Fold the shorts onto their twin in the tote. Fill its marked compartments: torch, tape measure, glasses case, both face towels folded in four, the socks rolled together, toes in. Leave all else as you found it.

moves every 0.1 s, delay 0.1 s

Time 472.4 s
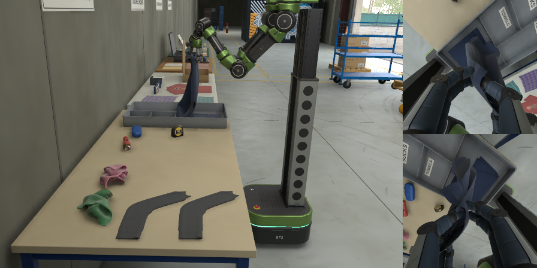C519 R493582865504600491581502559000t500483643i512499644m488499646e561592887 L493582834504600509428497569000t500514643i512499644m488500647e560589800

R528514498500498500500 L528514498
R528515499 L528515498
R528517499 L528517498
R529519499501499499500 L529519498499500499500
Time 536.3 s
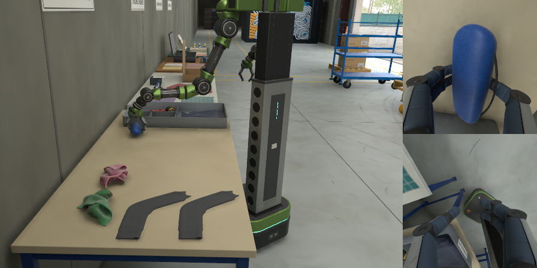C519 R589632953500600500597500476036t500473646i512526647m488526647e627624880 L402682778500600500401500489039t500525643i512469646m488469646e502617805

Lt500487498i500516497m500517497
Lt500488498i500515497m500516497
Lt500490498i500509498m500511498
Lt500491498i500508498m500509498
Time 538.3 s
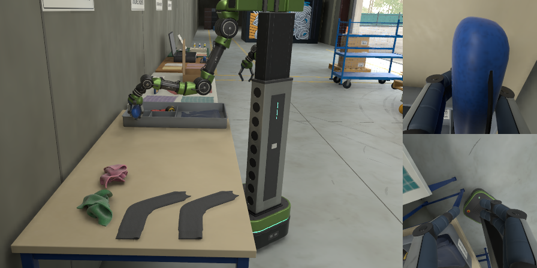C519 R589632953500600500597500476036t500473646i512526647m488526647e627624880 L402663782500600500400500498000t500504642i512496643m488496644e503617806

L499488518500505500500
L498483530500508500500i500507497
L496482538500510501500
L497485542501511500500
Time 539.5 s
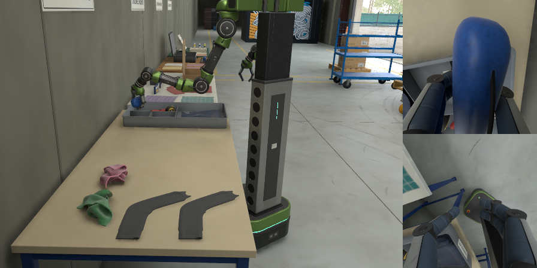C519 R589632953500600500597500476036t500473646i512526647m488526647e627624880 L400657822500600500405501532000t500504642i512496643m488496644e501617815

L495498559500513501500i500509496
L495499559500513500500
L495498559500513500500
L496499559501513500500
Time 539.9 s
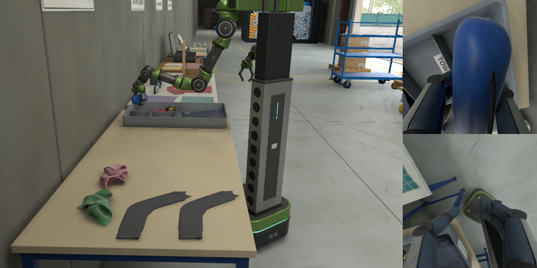C519 R589632953500600500597500476036t500473646i512526647m488526647e627624880 L399657842500600499411501545000t500504642i512497643m488496644e499616820

L496498559501513501500
L496499558501513500500m500507498
L495498558501514500500
L496499557500513500500
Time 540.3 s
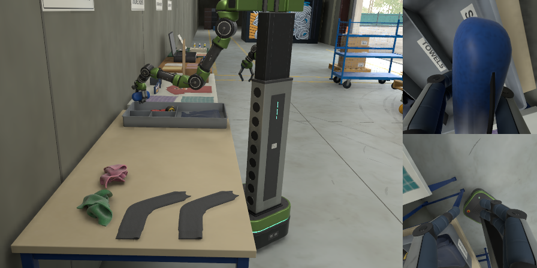C519 R589632953500600500597500476036t500473646i512526647m488526647e627624880 L398657861500600500419500558000t500504642i512497643m488496644e495613827

L496500555500512501500m500508497
L497503552500510500500t500490496
L497508547501508500500
L498515541501506500500i500509496
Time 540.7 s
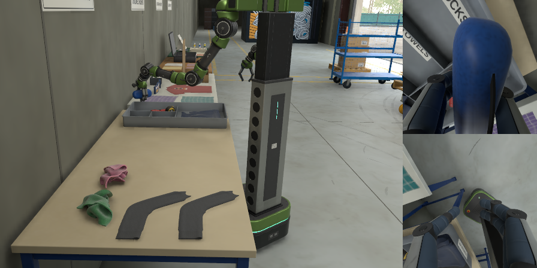C519 R589632953500600500597500476036t500473646i512526647m488526647e627624880 L397658879500600499427501568000t500504643i512497643m488496644e490609834

L499522534501505501500i500510495
L500527525m500509496
L500528514
L501529505500501500500t500489495
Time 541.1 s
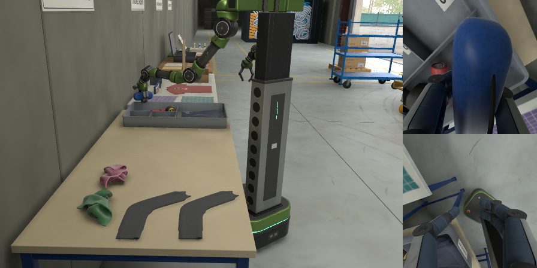C519 R589632953500600500597500476036t500473646i512526647m488526647e627624880 L396665891500600500431500572000t500504643i512497643m488496644e487605840

L501528500
L501528499
L501528499
L501525499
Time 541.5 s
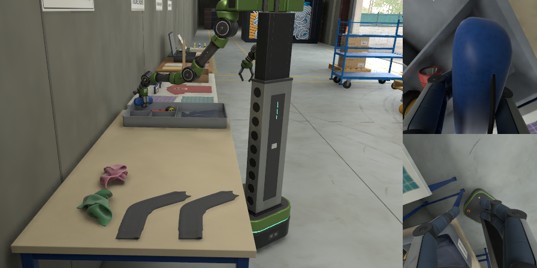C519 R589632953500600500597500476036t500473646i512526647m488526647e627624880 L396675891501600500431501573000t500504643i512497643m488496644e485604841

L501519500
L501513500
L501508500
L501505499
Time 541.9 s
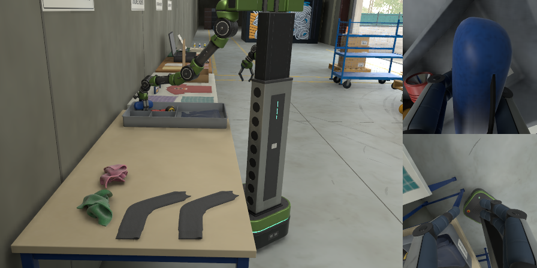C519 R589632953500600500597500476036t500473646i512526647m488526647e627624880 L396682891500600500431500573000t500504643i512497643m488496644e483602842

hold
hold
Li500510495
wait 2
Lt500495498i500505498m500504499
Lt500499500i500501500m500501500
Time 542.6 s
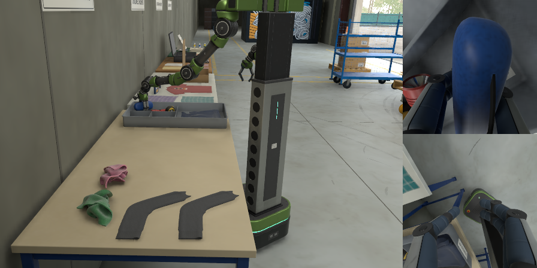C519 R589632953500600500597500476036t500473646i512526647m488526647e627624880 L396683891500600500431500573000t500504643i512497643m488496644e483602842

Lt500501500i500499500m500499500
Lt500502500i500497500m500498500
Lt500503499i500496499m500496499
Lt500510500i500491501m500491500
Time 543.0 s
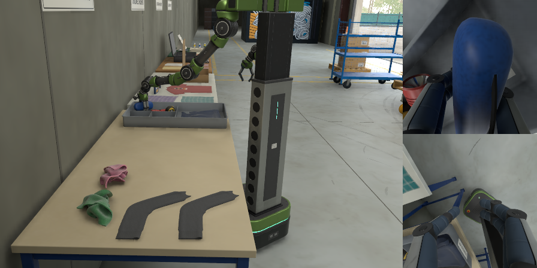C519 R589632953500600500597500476036t500473646i512526647m488526647e627624880 L396683891500600500431500573000t500506644i512495644m488494645e483602842

Lt500522501i500481502m500480501
Lt500532501i500474503m500470501
Lt500534500i500470502m500463499
Lt500523500i500473501m500469498
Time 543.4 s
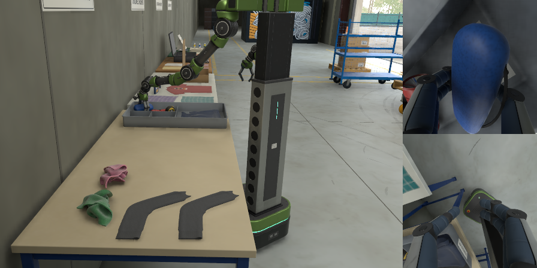C519 R589632953500600500597500476036t500473646i512526647m488526647e627624880 L396683891500600500431500573034t500527645i512477646m488475646e483602842

Li500482500m500488500
Lt500502501i500494500m500500501
Lt500499501
Lt500498501i500502500m500503501
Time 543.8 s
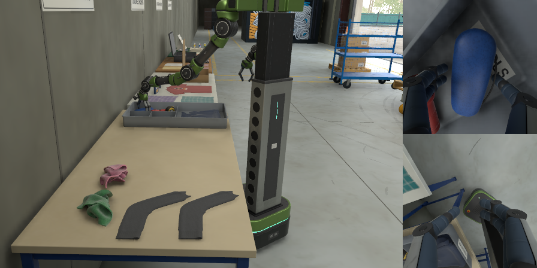C519 R589632953500600500597500476036t500473646i512526647m488526647e627624880 L396683891500600500431500573081t500549645i512452647m488451646e483602842

Lt500498500
hold
hold
hold
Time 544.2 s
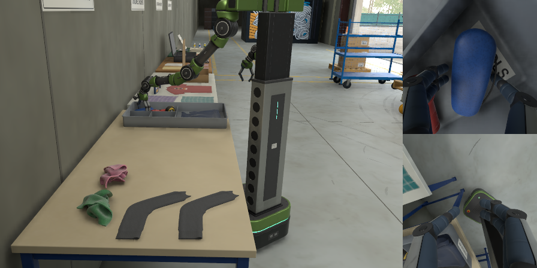C519 R589632953500600500597500476036t500473646i512526647m488526647e627624880 L396683891500600500431500573076t500547646i512454647m488453647e483602842

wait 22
L501496500
L502492500
L502485500
L501477499
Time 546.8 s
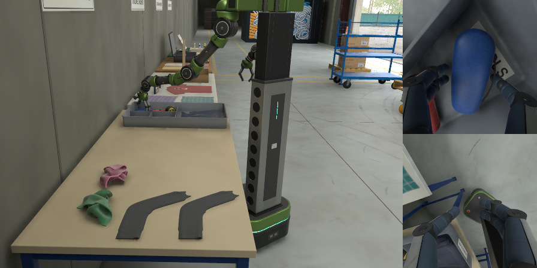C519 R589632953500600500597500476036t500473646i512526647m488526647e627624880 L396682891500600500431500573076t500547645i512454647m488454647e483602842

L501472499
L501469499
L501469500
L501469500
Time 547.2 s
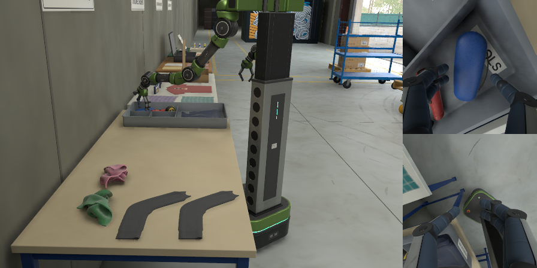C519 R589632953500600500597500476036t500473646i512526647m488526647e627624880 L396674891500600500431500573076t500547645i512454647m488454647e485604841

L504465496500499500500
L509459488500498500500
L517457478500496500500
L524460467500495500500
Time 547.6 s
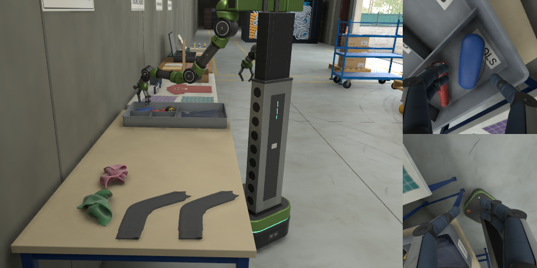C519 R589632953500600500597500476036t500473646i512526647m488526647e627624880 L397662889500600500430500572076t500547645i512454647m488454647e487606840

L527467465
L524476467500497500500
L518485476
hold
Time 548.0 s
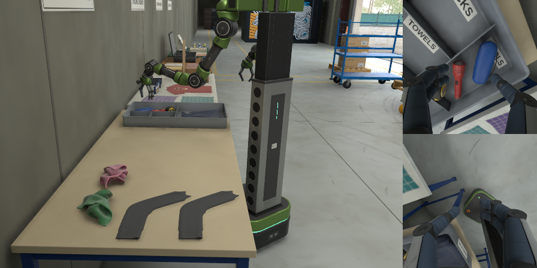C519 R589632953500600500597500476036t500473646i512526647m488526647e627624880 L405652878499600501427499569076t500547645i512454647m488454647e495612833

L505497495500499499500
hold
L501499499
hold
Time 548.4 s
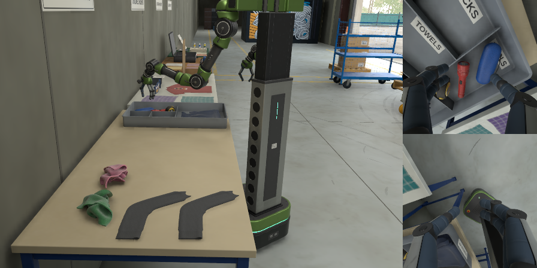C519 R589632953500600500597500476036t500473646i512526647m488526647e627624880 L406651876500600500427500568076t500547645i512454647m488454647e497614832

hold
hold
B500501501
B498505503
B496511507
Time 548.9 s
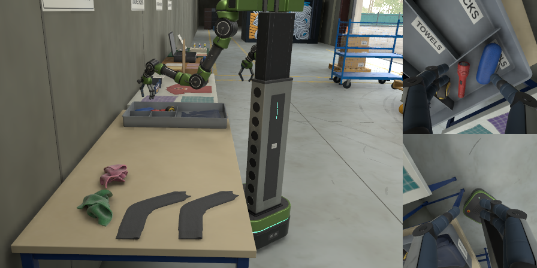C519 R589632953500600500597500476036t500473646i512526647m488526647e627624880 L406651876500600500426500568076t500547645i512454647m488454647e497613832

B494517512
B492522517
L499501497500500500500 B490528521
B488534524
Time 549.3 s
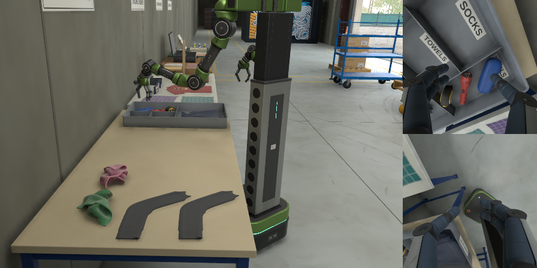C519 R580632947500600500598500479036t500473646i512526647m488526647e622624876 L400650862500600500424500565076t500547645i512454647m488454647e494613823

B486539527
L500500498 B484543531
B482547535
B481552538
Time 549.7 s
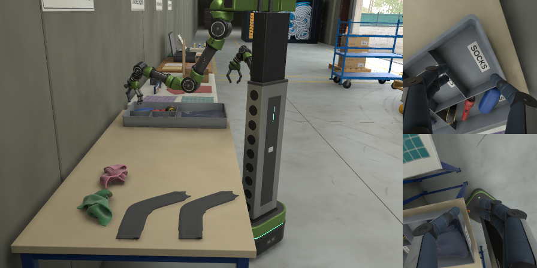C519 R561632930500600500599500487036t500473646i512526647m488526647e609624864 L389651832500600500419500558076t500547645i512454647m488454647e486614802

B479556540
B477559543
B476562546
B475565548
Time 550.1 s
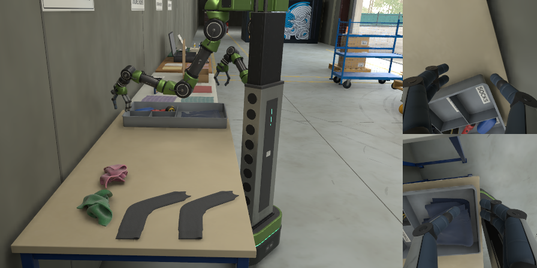C519 R536632905500600500600500499036t500473646i512526647m488526647e593624845 L377651786500600500413500548076t500547645i512454647m488454647e477614769

B474567549
B473569550
B472571551
B472572552
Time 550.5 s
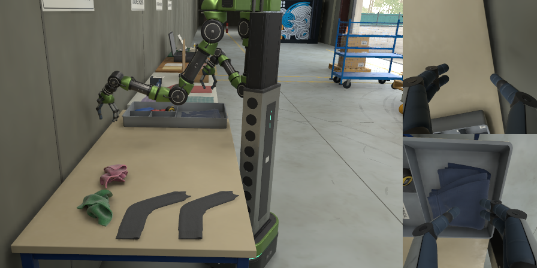C519 R511632870500600500599500513036t500473646i512526647m488526647e575624820 L370651730500600500407500536076t500547645i512454647m488454647e471614729

B472572553
B472572553
B472571553
B472570552
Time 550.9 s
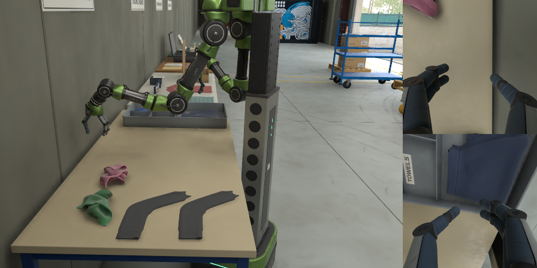C519 R489632829500600500596500528036t500473646i512526647m488526647e561624790 L371651670500600500402500521076t500547645i512454647m488454647e472614684

B473569551
B473568549
B475565547
B476562545
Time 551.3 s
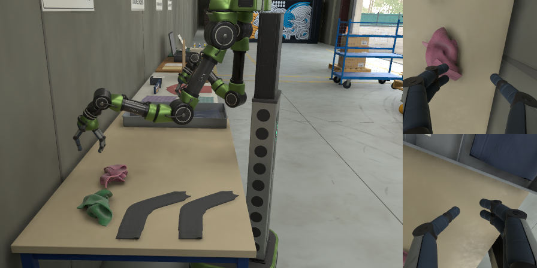C519 R475632788500600500591500542036t500473646i512526647m488526647e551624759 L381651614500600500400500507076t500547645i512454647m488454647e478614641

B478559543
B478556541
B480552538
B482548535
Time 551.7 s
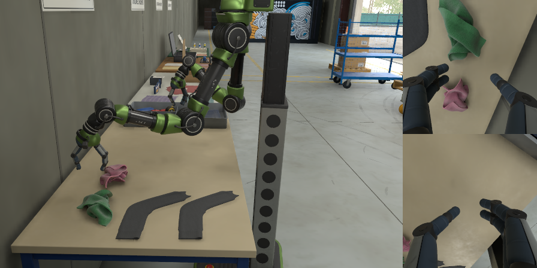C519 R467632752500600500585500553036t500473646i512526647m488526647e547624732 L395651567500600500400500495076t500547645i512454647m488454647e489614606

B484543531
B486538528
B488533524
B490528520
